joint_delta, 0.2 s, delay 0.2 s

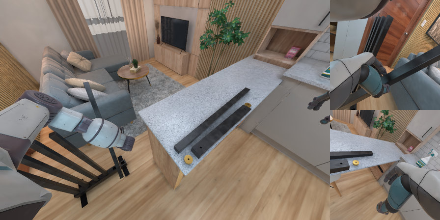R joints 90 70 -56 88 70 -62 17, 802 -549 1000, 0 0 -100, 100 0 0, 75, tips 22 10 153, 30 105 155, 6 106 155. L joints 91 56 -127 98 -145 104 55, 474 608 637, 49 70 -52, 79 -61 -7, 24, tips 20 -36 153, 30 -79 155, 6 -81 154. Torso joints 437. Base. Head 20 46. Camera 212 28 1392, 65 24 -72, 34 -94 0

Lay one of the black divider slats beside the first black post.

R500500500501500500500499t500501500i500500500m500500500 L663588484680498487261485t506462485i499526490m500512495 B500500500
